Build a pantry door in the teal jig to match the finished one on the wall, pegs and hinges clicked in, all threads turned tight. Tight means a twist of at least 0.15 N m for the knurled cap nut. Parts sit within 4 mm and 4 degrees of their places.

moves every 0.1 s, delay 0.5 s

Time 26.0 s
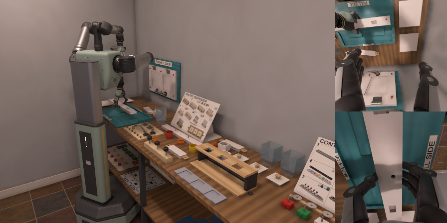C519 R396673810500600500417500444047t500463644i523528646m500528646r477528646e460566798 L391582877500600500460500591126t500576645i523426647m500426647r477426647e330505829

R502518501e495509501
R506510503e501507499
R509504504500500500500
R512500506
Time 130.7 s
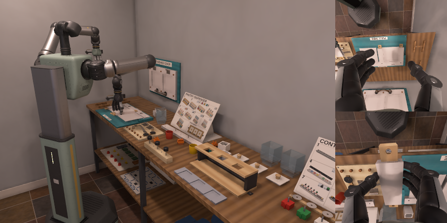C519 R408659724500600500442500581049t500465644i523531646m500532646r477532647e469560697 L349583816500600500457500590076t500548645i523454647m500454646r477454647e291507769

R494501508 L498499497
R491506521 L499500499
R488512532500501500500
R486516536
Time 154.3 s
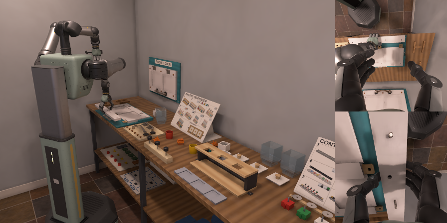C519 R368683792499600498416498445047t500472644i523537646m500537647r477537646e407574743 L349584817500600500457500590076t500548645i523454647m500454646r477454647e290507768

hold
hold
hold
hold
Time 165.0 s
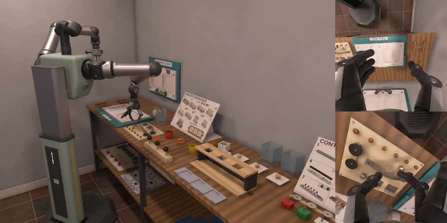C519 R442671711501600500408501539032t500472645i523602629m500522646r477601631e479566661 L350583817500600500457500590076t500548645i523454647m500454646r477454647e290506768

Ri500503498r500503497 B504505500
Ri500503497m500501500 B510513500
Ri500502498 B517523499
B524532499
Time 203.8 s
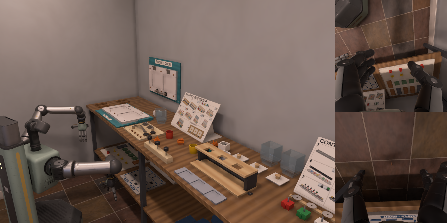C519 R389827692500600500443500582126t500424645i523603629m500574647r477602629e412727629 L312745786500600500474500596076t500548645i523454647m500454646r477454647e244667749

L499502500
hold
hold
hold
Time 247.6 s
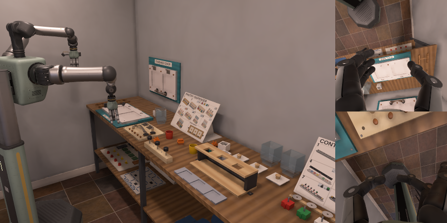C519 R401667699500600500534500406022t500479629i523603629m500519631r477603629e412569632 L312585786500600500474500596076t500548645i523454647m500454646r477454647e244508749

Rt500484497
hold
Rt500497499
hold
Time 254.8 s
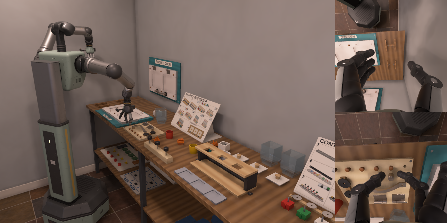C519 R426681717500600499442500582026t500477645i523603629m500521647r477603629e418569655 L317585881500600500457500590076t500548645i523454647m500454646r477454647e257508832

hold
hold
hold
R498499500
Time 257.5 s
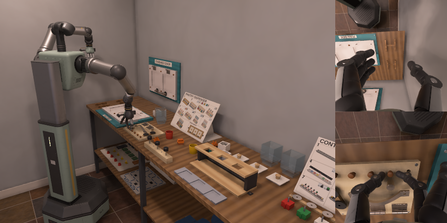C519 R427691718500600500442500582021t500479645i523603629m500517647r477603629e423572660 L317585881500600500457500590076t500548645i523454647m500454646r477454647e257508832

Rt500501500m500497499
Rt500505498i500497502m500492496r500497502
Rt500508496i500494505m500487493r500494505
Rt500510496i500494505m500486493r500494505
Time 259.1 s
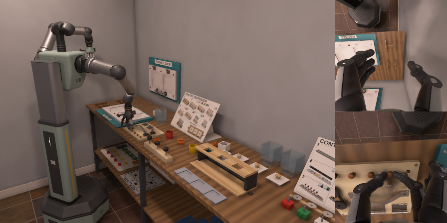C519 R427691718500600500442500582009t500483644i523586641m500510646r477586641e423572660 L317585881500600500457500590076t500548645i523454647m500454646r477454647e257508832

R497494543
R496498551
R496499554
R495499554
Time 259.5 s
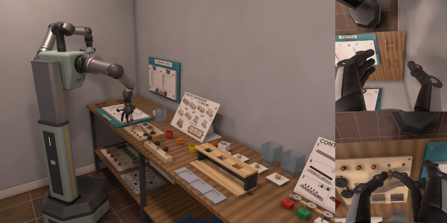C519 R427680722500600501443499582009t500483644i523578645m500510646r477578645e421569658 L317585880500600500457500590076t500548645i523454647m500454646r477454647e257508832

R494498553
R495498552
R496498553e517500559
R496498553e511500560
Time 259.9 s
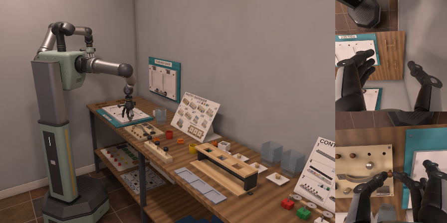C519 R426678740500600500442500582009t500483644i523578645m500510646r477578645e432571672 L317585881500600500457500590076t500548645i523454647m500454646r477454647e257508832

R496498553e507499557
R495499552e502500557
R495498552e499499553
R495498552e495499552
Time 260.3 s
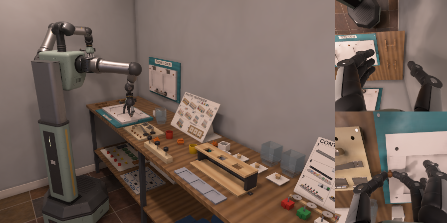C519 R424678763500600500443500582009t500483644i523578645m500510646r477578645e444573697 L317585881500600500457500590076t500548645i523454647m500454646r477454647e257508832

R496498552
R496499553
R495499553501500501500
R495499552
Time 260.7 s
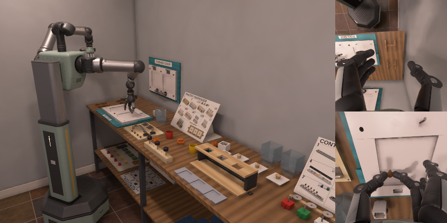C519 R423678787500600500443500582009t500483644i523578645m500510646r477578645e447573723 L317585881500600500457500590076t500548645i523454647m500454646r477454647e257508832

R496502544
R497505536e482502537
R498508522e487505525
R499510510e492507514
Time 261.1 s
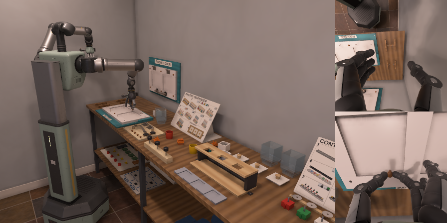C519 R422678810500600500443500582009t500484644i523578645m500510646r477578645e444573745 L317585881500600500457500590076t500548645i523454647m500454646r477454647e257508832

R499508501 L499500498
hold
hold
hold
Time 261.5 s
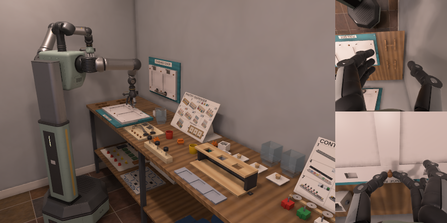C519 R420680830499600501443499582009t500484644i523578645m500510646r477578645e435575764 L317585881500600500457500590076t500548645i523454647m500454646r477454647e257508832

R499499500
hold
R502499499500501500500
R507499498501503500500
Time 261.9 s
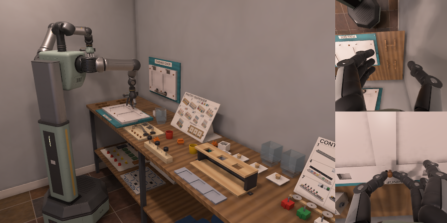C519 R420682830499600501443498582009t500484644i523578645m500510646r477578645e435576765 L317585881500600500457500590076t500548645i523454647m500454646r477454647e257508832

R508499498
R504499498
hold
R499499499
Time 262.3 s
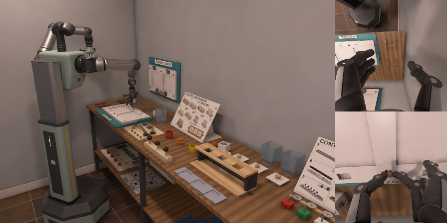C519 R420682830499600501443498582009t500484644i523578645m500510646r477578645e435576765 L317585881500600500457500590076t500548645i523454647m500454646r477454647e257508832

hold
hold
hold
hold
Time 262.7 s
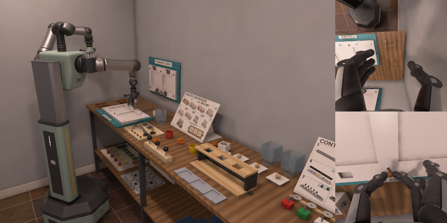C519 R423682830499600502445498583009t500484644i523578645m500510646r477578645e436576764 L317585881500600500457500590076t500548645i523454647m500454646r477454647e257508832

R500499499
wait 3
R499501497499501499500
R499502496
R499502497
R499501499499500500500
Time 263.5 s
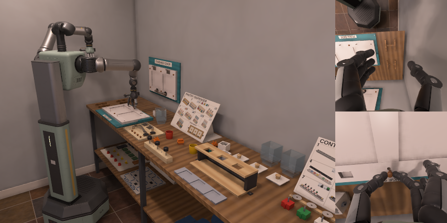C519 R423682830499600502445498583009t500484644i523578645m500510646r477578645e436576763 L317585881500600500457500590076t500548645i523454647m500454646r477454647e257508832

R499501499
R499502499
R499503499
R499503499
hold
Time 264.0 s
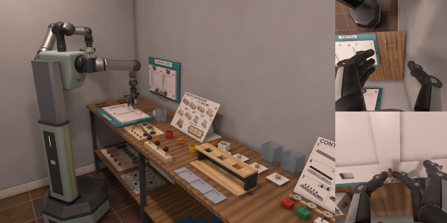C519 R423683829500600501445499584009t500484644i523578645m500510646r477578645e435577764 L317585881500600500457500590076t500548645i523454647m500454646r477454647e257508832

hold
hold
R499500499
R499501499
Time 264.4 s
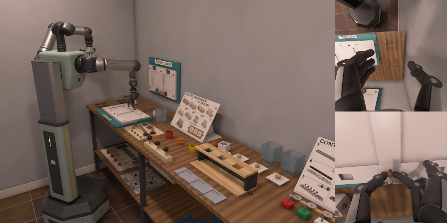C519 R423685829500600500445500584009t500484644i523578645m500510646r477578645e435577764 L317585881500600500457500590076t500548645i523454647m500454646r477454647e257508832

R499502500
hold
hold
R499500499
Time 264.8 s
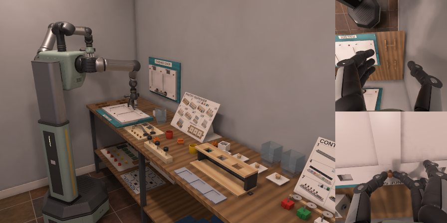C519 R423685829500600500445500584009t500484644i523578645m500510646r477578645e435578765 L317585881500600500457500590076t500548645i523454647m500454646r477454647e257508832

hold
hold
R499500499t500511496m500484493
R499501499t500515494m500479489
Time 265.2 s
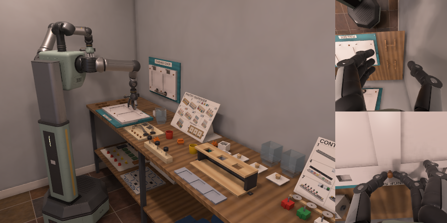C519 R423686829500600500445500584009t500484644i523578645m500510646r477578645e435578765 L317585881500600500457500590076t500548645i523454647m500454646r477454647e257508832

R499502499m500478489
R499502499t500514494
hold
hold
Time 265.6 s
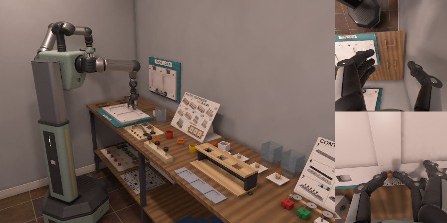C519 R423686829500600500445500584009t500484644i523578645m500510646r477578645e435578765 L317585881500600500457500590076t500548645i523454647m500454646r477454647e257508832

hold
R499500500t500507498m500490496
Rt500499500m500499500
R499499500m500501500
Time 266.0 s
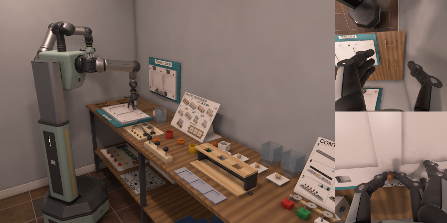C519 R423687829500600500445500584003t500486644i523578645m500507645r477578645e435579765 L317585881500600500457500590076t500548645i523454647m500454646r477454647e257508832

R500497499t500499500
R500490498t500499500m500500499
R500484498t500499500i500502499m500501499r500502499
R500487498t500494500i500505498m500506500r500505498
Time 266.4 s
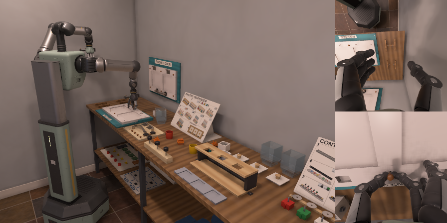C519 R423687829500600500445500584003t500487643i523578645m500507645r477578645e435579765 L317585881500600500457500590076t500548645i523454647m500454646r477454647e257508832

Rt500492500i500514493m500510500r500512494
Rt500494501i500515492m500508501r500514492
Rt500498501i500513492r500513492
Ri500512491r500512492
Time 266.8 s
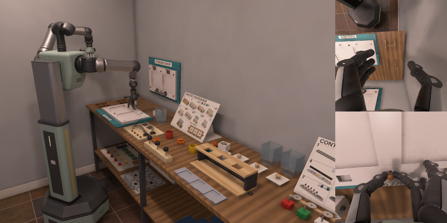C519 R423685829500600500445500584007t500485644i523578645m500509646r477578645e435578764 L317585881500600500457500590076t500548645i523454647m500454646r477454647e257508832

Rt500502501i500509493r500509493
Rt500501500i500507494r500507494
Rt500501500r500504496
hold
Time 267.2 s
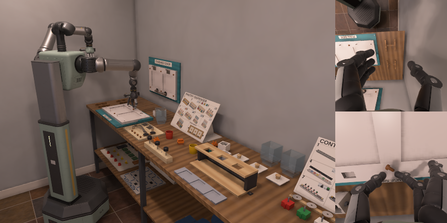C519 R424682829500600500445500584020t500479644i523589639m500517646r477587640e436576764 L317585881500600500457500590076t500548645i523454647m500454646r477454647e257508832

Rr500502499
R499499499500499499500t500502500m500499501
R498500496500494499500t500505500m500496501
R498500493500489500500t500505500
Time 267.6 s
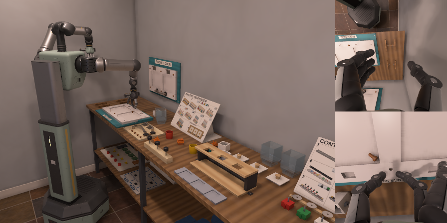C519 R424682829500600500445500584021t500479645i523601630m500518646r477600631e436576764 L317585881500600500457500590076t500548645i523454647m500454646r477454647e257508832

R499500490500485500500t500505500m500494500
R498499489500483500500t500505500m500494499
R497500489500482500500t500505500m500494499e502496497
R498500489500482500500t500505500m500494500e502495497
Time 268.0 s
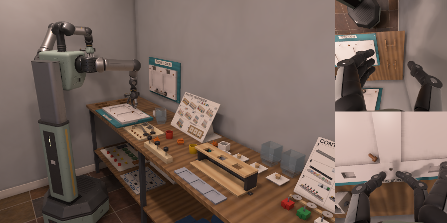C519 R424682828501600500444500583020t500480645i523602629m500518647r477603629e436576763 L317585881500600500457500590076t500548645i523454647m500454646r477454647e257508832

R498500490500483500500t500505500m500495500e502497497
R498500489500483500500t500505500m500495500e502497497
R498500489500482500500t500505500
R498500489500482500500t500506497i500499501m500490495r500499501
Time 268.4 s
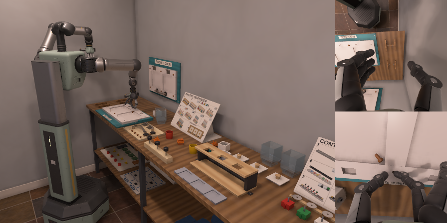C519 R423683825500600500429500570010t500485645i523602629m500512647r477603629e437575761 L317585881500600500457500590076t500548645i523454647m500454646r477454647e257508832

R498500490500483500500t500521488i500497503m500469480r500497503
R498500491500485500500t500514493i500494505m500477488r500492506
R498502492500488499500t500507497i500494505m500488495r500492506
R498504494500492499500t500501499i500494505m500496498r500494505
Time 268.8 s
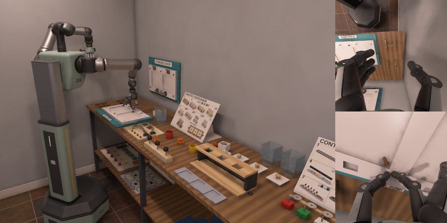C519 R423683821500600500413500549000t500490645i523602629m500507647r477603629e438573759 L317585881500600500457500590076t500548645i523454647m500454646r477454647e257508832

R499505497500497500500t500501499i500494505m500496498r500493505
R499505499t500501499i500493505m500496498r500493504
R499503500i500496503r500498501
Rt500504498i500500499m500492497r500500499
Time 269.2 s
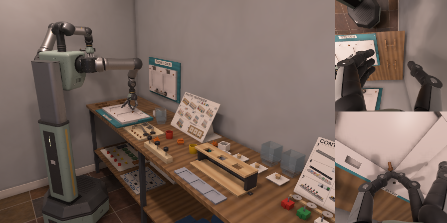C519 R422684817500600500403500525000t500493644i523600631m500505646r477600632e440572756 L317585881500600500457500590076t500548645i523454647m500454646r477454647e257508832

Rt500505498r500504497
Ri500504497r500505497
Ri500504497r500505497
Ri500504498r500504497
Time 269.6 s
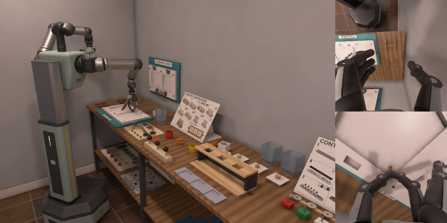C519 R422686815501600500402501518000t500491645i523593637m500505646r477590639e440573756 L317585881500600500457500590076t500548645i523454647m500454646r477454647e257508832

R499501499t500506498i500503498m500491496
R499501496
R499501494500501500500i500502498
R498501492500504500500
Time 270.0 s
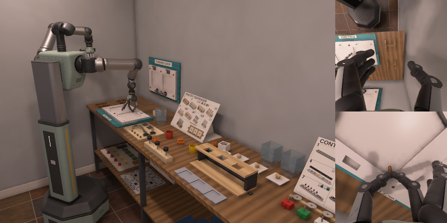C519 R422686815501600500402501518000t500491644i523593636m500505646r477594636e440573756 L317585881500600500457500590076t500548645i523454647m500454646r477454647e257508832

R498501492500508500500r500501500
R498500493500511500500t500506498m500490496
R497498494500512500500t500507497m500489495r500499501
R496499493500512500500t500508497i500504497m500487494r500499500
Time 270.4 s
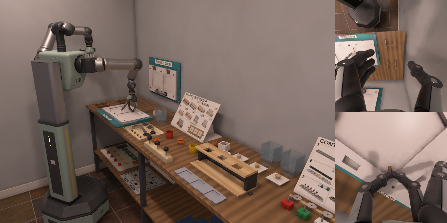C519 R422686815501600500402501518000t500492644i523595636m500505646r477596634e440573755 L317585881500600500457500590076t500548645i523454647m500454646r477454647e257508832

R496499493500512500500m500486493r500500499e500501500
R496499494500512500500t500509496i500503498m500485493r500499501e500500500
R496499495500512500500t500510496m500484492e500502500
R496499494500512500500t500507497i500496503m500488495r500494504e500503500
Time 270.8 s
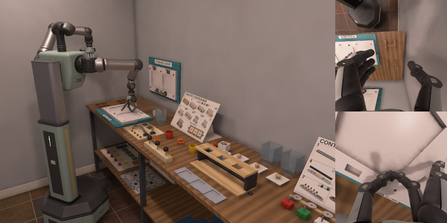C519 R421687812500600500404500528000t500492644i523595636m500505646r477598633e441574753 L317585881500600500457500590076t500548645i523454647m500454646r477454647e257508832

R496498494500512500500t500502499i500495504m500496498r500493505
R496499494500512500500i500496503r500496503
R495499495500512500500t500501499m500496498r500497502
R495499495500512500500i500501499
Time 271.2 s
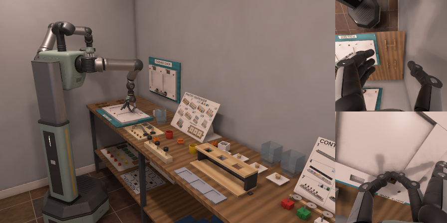C519 R420687810501600500412500547000t500492645i523598633m500505646r477597634e442575751 L317585881500600500457500590076t500548645i523454647m500454646r477454647e257508832

R495499495500512500500r500500499
R494499495500512500500r500501499
R494499496500512500500
R494499496500512500500
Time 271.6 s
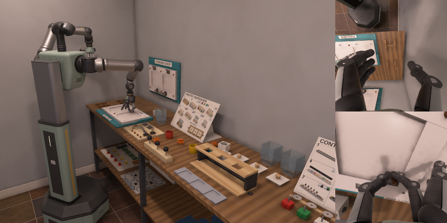C519 R418687807500600500422500563000t500492645i523594637m500506647r477591638e442575749 L317585881500600500457500590076t500548645i523454647m500454646r477454647e257508832

R494499496500511500500
R494499496
R494499496500502500500m500496498
hold
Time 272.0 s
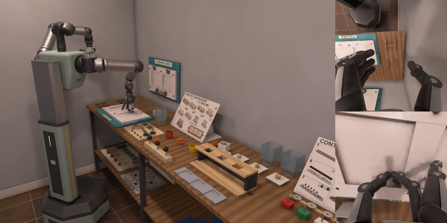C519 R417687806500600500433500574000t500491645i523592638m500506647r477590639e442576748 L317585881500600500457500590076t500548645i523454647m500454646r477454647e257508832

R498498499
R499496500
R499494500
R499491499
